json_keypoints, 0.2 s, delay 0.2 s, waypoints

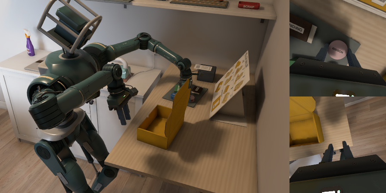R 365 -169 1097, 26 -2 -97, -8 -100 0, 30. L 555 375 939, 25 2 -97, 7 -100 0, 57. Base. Camera 692 -993 1726, -25 83 -51, 95 30 3
{"right": {"points": [334.1, -166.4, 1213.1, 367.4, -143.9, 1097.2, 363.6, -194.2, 1097.3]}, "left": {"points": [525.9, 372.9, 1055.5, 558.1, 336.6, 939.3, 552.6, 413.3, 939.2]}, "base": [0.0, 0.0, 0.000]}

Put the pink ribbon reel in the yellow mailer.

{"right": {"points": [333.9, -166.6, 1213.2, 367.3, -143.8, 1097.5, 363.6, -194.1, 1097.5]}, "left": {"points": [525.6, 373.0, 1058.5, 558.1, 339.1, 942.3, 552.5, 410.8, 942.1]}, "base": [0.1, 0.3, 0.000]}
